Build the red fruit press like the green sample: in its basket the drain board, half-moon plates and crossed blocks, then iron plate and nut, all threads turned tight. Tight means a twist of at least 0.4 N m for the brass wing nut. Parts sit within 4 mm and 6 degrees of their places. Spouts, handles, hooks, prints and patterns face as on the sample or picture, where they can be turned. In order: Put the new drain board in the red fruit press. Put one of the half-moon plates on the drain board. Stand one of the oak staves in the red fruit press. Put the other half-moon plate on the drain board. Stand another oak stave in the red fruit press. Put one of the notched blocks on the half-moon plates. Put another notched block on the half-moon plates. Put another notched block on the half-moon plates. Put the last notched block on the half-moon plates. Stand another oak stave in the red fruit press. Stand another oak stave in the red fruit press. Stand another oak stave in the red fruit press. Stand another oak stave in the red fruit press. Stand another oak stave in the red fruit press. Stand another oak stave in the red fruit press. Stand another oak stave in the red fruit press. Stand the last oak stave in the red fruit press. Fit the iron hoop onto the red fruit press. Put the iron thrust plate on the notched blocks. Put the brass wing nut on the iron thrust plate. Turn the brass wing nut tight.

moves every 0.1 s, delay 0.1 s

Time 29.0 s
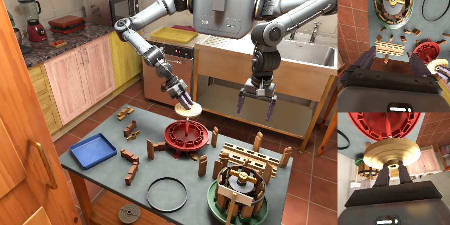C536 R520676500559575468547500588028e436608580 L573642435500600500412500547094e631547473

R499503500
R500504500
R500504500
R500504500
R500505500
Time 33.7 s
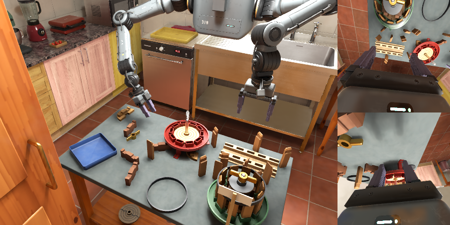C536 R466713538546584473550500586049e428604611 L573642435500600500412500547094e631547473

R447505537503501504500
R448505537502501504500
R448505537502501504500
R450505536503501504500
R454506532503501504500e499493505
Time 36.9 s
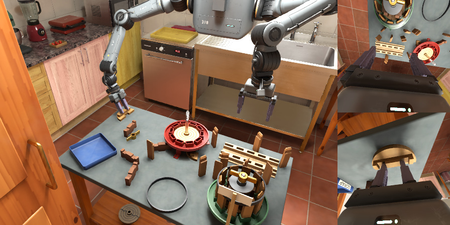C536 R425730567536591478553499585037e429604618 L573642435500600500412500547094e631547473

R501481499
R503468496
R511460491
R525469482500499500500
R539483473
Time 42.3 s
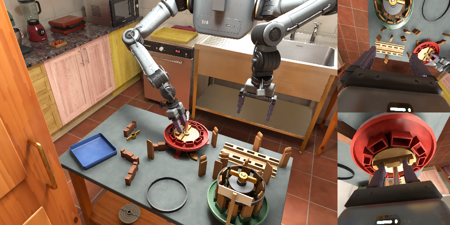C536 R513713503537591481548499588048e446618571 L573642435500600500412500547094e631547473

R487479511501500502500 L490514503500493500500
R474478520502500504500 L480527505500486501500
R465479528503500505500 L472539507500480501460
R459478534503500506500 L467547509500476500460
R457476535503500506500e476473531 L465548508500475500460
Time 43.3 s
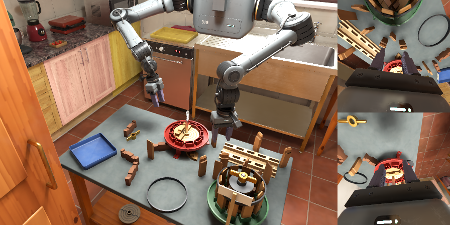C536 R479690531521597489548500588048e427597598 L546680442500600500402500480047e605574468

R457476534503500506500 L474541506499480500500
R457476534504500506500 L483536504499487500500
R457476535504500506500 L492528502500494500500
R458476535503500506500 L498514500500498500500
R457477534503500506500
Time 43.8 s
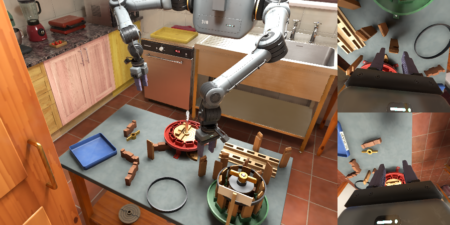C536 R455676551510599495548500588048e424585619 L534701445500600500413500451047e590591473

R460478532504500506500
R467482527503500505500
R479489517502500503500
R490494508501500502500
R496498502
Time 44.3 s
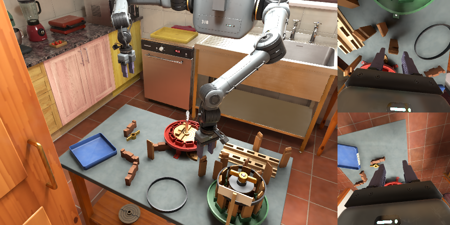C536 R436666566501600500548500588048e427578636 L534702445500600500413500451047e589591473

R499500501
hold
hold
L500502500
L500506500
L499513501
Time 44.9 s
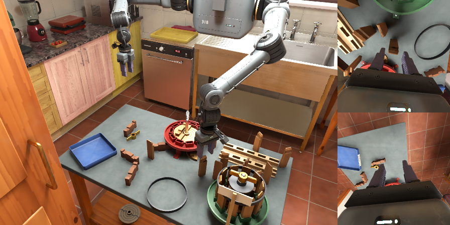C536 R435665567500600500548500588048e427578636 L534702445500600500413500451047e589592474

L499518500
L500521501500501500500
L501520500
L500515500
L499508500
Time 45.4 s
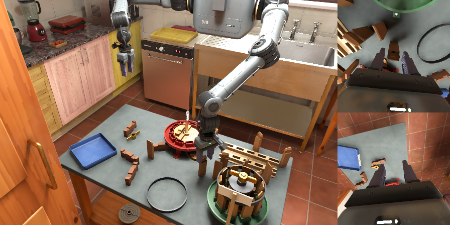C536 R435665567500600500548500588048e427578636 L534712445500600500412500452047e586598477

L500503500
hold
L500500499500500500460
L499500500500500500460
L500500500500500500460
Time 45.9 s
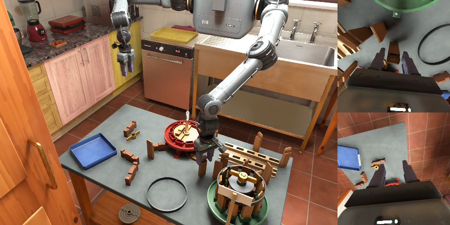C536 R435665567500600500548500588048e427578636 L534714445500600500412500452047e585600478

hold
hold
L499500500500500500463
hold
hold
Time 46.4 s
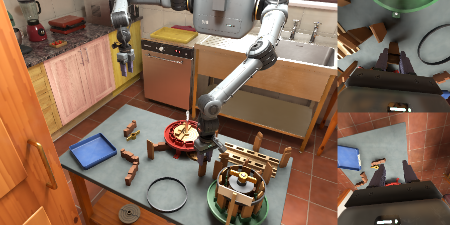C536 R435665567500600500548500588048e427578636 L534714445500600500412500452032e584600478

hold
hold
L500490500
L500478501500501500500
L496465505500505500500
L490458515500511500500
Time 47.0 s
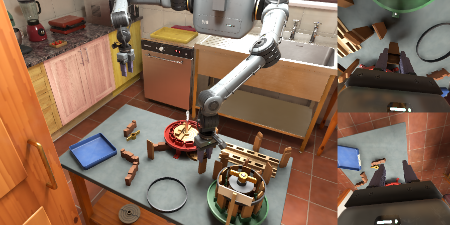C536 R435665567500600500548500588048e427578636 L534707445500600500412500453032e586597476

L479464529500522500500
L470476541500531500500e482475502
L465483549500536499500
L464483550500538500500
L465484548501536500500
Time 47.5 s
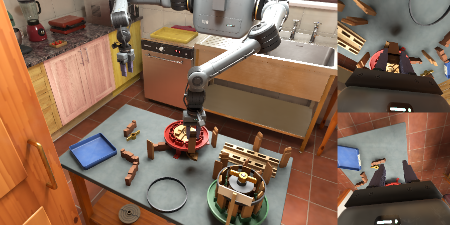C536 R435665567500600500548500588048e427578636 L519692465500600499400500504032e582582475

L468487543501533500500
L477499531500524500500
L488510517500513500500
L496510507501505500500
hold
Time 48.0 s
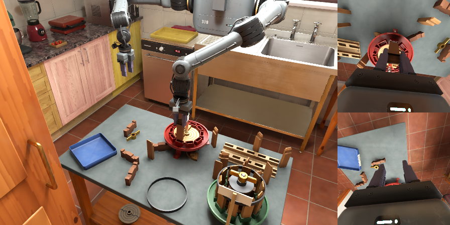C536 R435665567500600500548500588048e427578636 L507690482500600500412500547032e569579482

hold
L500500500
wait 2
L500501500
L500503499500501500500
L501505499
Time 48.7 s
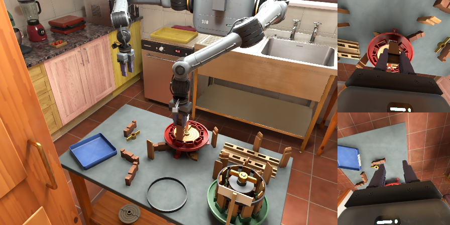C536 R435665567500600500548500588048e427578636 L507691482500600501412500547032e569580482

L501505500
L500505500
L500505500
L500505500
L500505499
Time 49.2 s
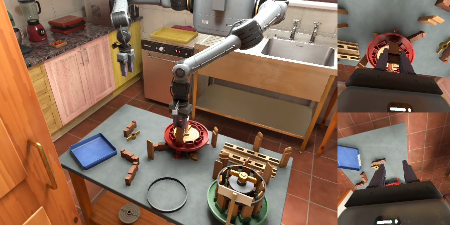C536 R435665567500600500548500588048e427578636 L507694482500600501412500548032e569582482

L500505499
L500505500
L500505500
L500505500
L500505500
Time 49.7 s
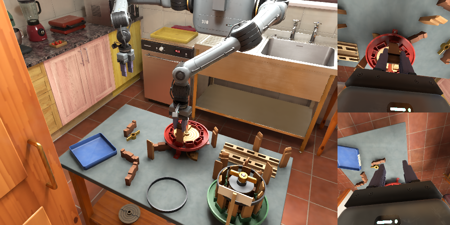C536 R435665567500600500548500588048e427578636 L508697482500600501412500548032e568584483

L500505500
L500505500
L500505500
L500504500
hold
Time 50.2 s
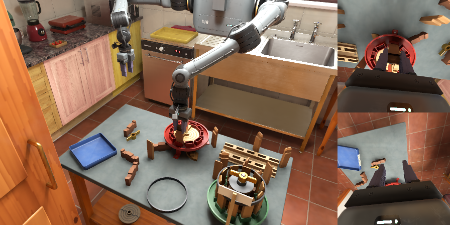C536 R435665567500600500548500588048e427578636 L507699482500600501412500548032e568586484

hold
L500500500500500500500
hold
hold
hold
L500500500500500500510
L500500500500500500507
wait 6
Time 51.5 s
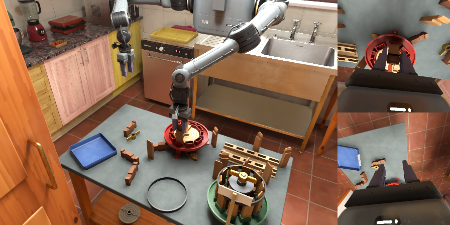C536 R435665567500600500548500588048e427578636 L507699482500600501412500548039e567586484

L500499500
L500497500
L500491500499500500500
L500478500
L500466500
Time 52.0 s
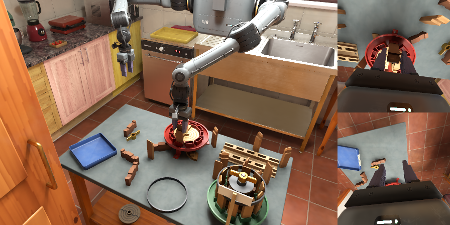C536 R435665567500600500548500588048e427578636 L507697482500600500412500548039e568584483

L500462499
L500468500
L500480500
L500490500
hold
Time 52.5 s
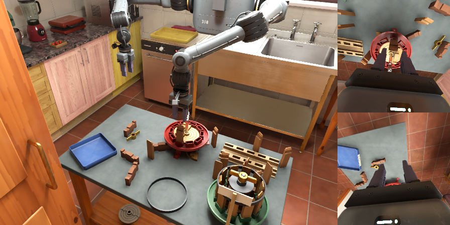C536 R435665567500600500548500588048e427578636 L507681482500600500412500548039e571573480

L500499500
hold
hold
B500500499
B500502495
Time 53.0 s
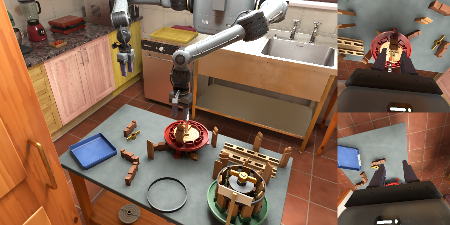C536 R435665567500600500548500588048e427578636 L507680482500600500412500548039e571573480

B501505487
B502508479
B502511472
B503513466
B504516459
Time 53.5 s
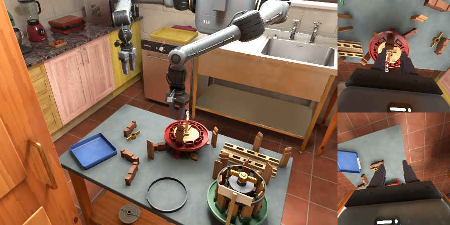C536 R437665574500600500554500584048e433578643 L503680484500600500416500554039e567573478

B504518452
B505520446
B505522440
B506525435
B506526431
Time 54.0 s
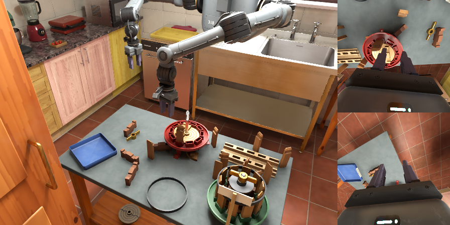C536 R445665593500600500570500571048e453578660 L491680491500600500428500570039e554573473

B507527427
B508529424
B508530421
B508530419
B508530418
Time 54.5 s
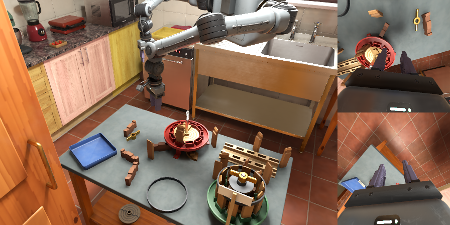C536 R462665616500600500588500548048e488578677 L477680505500600500451500587039e532573470

B508531418
B508531418
B508531418
B508530420
B508529422
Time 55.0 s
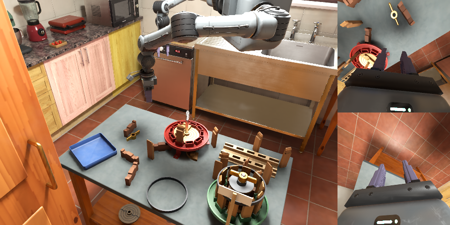C536 R487665634500600500598500519048e531578685 L467680525500600500481500598039e508573474

B507528425
B507527428
B507526432
B506524436
B505522442
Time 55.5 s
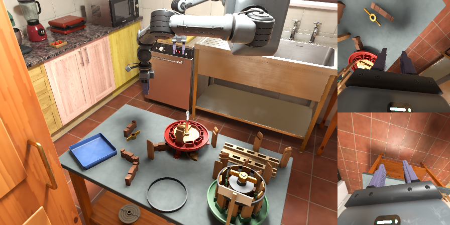C536 R512665643500600500600500491048e570578680 L463680543500600500509500600039e489573484

B504520448
B504517454
B504515460
B503513467
B502510474
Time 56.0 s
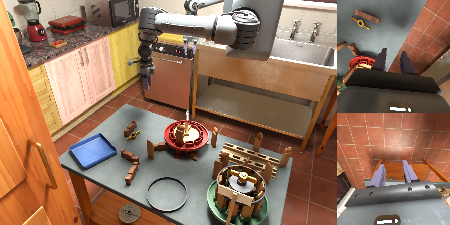C536 R530665646500600500596500473048e595578670 L464680556500600500526500596039e477573493

B501507481
B501504489
hold
hold
hold
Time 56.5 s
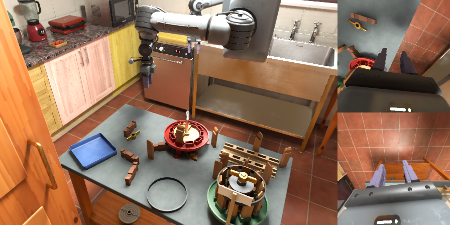C536 R535665646500600500595500468048e602578666 L464680559500600500531500595039e474573496

hold
L500500499500500500497
L502501495501502502497
L505502489501505504500
L512504475503511509500
L518505462506517514500
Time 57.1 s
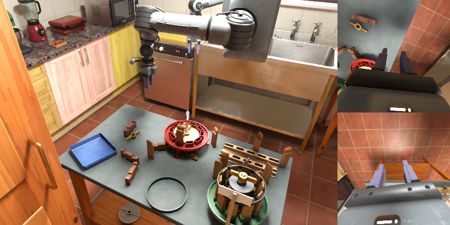C536 R535665646500600500595500469048e602578666 L465680557497600501534500594036e473572494

L523506453509521516500
L526506452511522516500e491502439
L527505453512522514500e495513428
L527505455513521513500e501515422
L523504461512518511500
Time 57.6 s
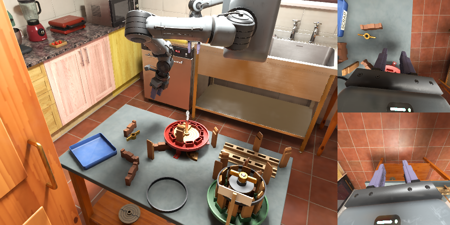C536 R535665646500600500595500469048e602578666 L477683533474594524567500574036e468571464

L519502469510514508500
L517502474509513507500
L517503474509513506500e531523431
L516502473510514506500e545529425
L517502472512514506500e552524430
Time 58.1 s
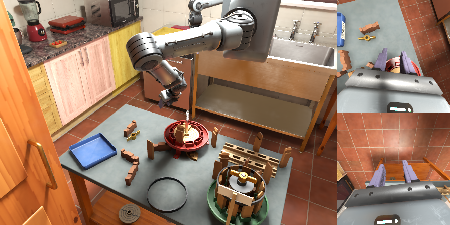C536 R535665646500600500595500469048e602578666 L488685515470582548585499553036e478580426

L518503470513515506500e556515439
L523502464515518507500e565506443
L529502456518521507500e569498450
L533503451520522505500e557493465
L533503449521523503500e540492479
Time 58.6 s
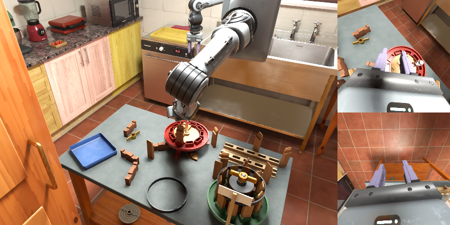C536 R535665645500600500595500469048e602577666 L500686496481563575597500524036e510587392

L534502449521523501500e522497490
L534503450519523499500e506504499
L529506458517520498500e498511503
L522511468514515498500e491519507
L514523482508509498500e485528512
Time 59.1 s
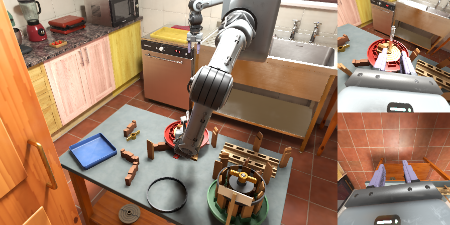C536 R535665645500600500595500469048e602578666 L518688469515532594599500484036e521586387

L505534494503504499500
L502541500
L501543501
L500543501500500500500
L500543501
